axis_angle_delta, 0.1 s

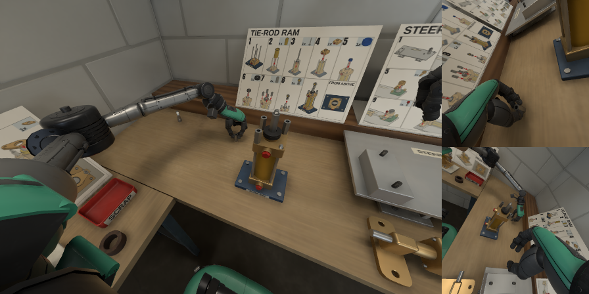R 442 -183 1121, 1 0 -100, 34 94 1, 26, tips 14 26 124, 24 67 125, 6 67 125, -10 40 66, -21 39 59. L 597 193 853, 1 0 -100, -51 86 -1, 9, tips 15 -34 125, 25 -58 126, 6 -59 125, -10 -40 66, -21 -39 59. Base. Head 24 36. Camera 154 36 1255, 63 33 -71, 40 -91 -7

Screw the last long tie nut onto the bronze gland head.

right position: 0.0 0.0 0.0; thumb: 0.0 0.0 0.0; ring: 0.0 -0.1 0.0; little: 0.0 0.0 0.0
left position: 0.0 0.0 0.0; gripper: 0.0; thumb: 0.0 0.1 -0.1; index: 0.0 0.1 -0.1; middle: 0.0 0.5 0.0; ring: 0.0 0.0 0.0; little: -0.1 0.0 -0.1
base: 0.0 0.0 0.0
